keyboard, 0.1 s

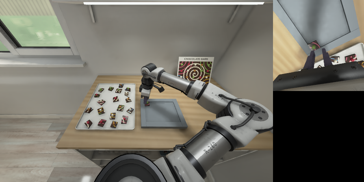R 63 458 415, 0 100 0, -29 0 -96, 25. Base. Head -8 42. Camera 534, 0 67 74, 100 0 0

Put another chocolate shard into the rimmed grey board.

> a16 r3 s12
